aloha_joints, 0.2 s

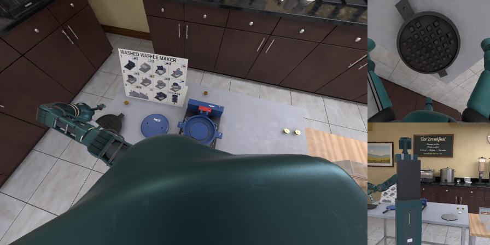R joints -47 51 51 -38 -89 -111, 520 368 88, 0 0 -100, -90 44 0, 148, tips 0 -108 135, 94 54 138, -95 55 137. Torso joints 654. Base. Camera 89 -18 727, 41 -13 -90, -30 -95 0
[-0.814, 0.884, 0.896, -0.661, -1.546, -1.932, 1.00, 0.000, -0.108, 0.135, 0.094, 0.054, 0.138, -0.095, 0.055, 0.137, 0.654, 0.000, 0.000, 0.000]

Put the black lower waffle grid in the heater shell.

[-0.813, 0.884, 0.914, -0.661, -1.561, -1.943, 1.00, 0.000, -0.109, 0.135, 0.094, 0.054, 0.138, -0.094, 0.054, 0.138, 0.632, 0.000, 0.000, 0.000]
